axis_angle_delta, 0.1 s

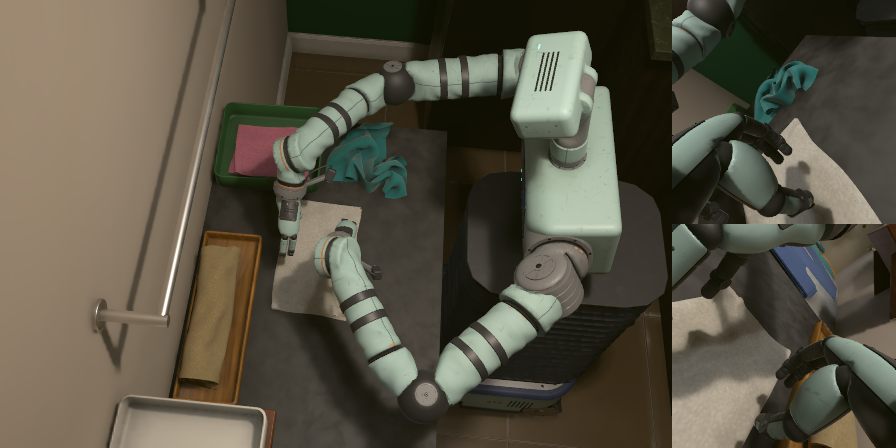R 584 114 67, 8 3 -100, 3 100 3, 40, tips 13 13 104, 18 66 105, 4 66 105. L 467 118 66, 3 -5 -100, 3 100 -5, 40, tips 12 -13 105, 18 -66 105, 3 -66 105. Base. Camera 444 799 1471, 3 -46 -89, -100 -9 2

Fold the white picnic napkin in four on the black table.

right position: 0.0 0.0 -1.2; rotation: -0.97 0.23 0.01 0.8; gripper: 4.0; thumb: 0.0 0.0 0.0; index: 0.0 0.0 0.0
left position: 0.0 0.0 -1.2; rotation: -0.60 0.80 -0.01 0.6; gripper: 4.0; thumb: 0.0 0.0 -0.1
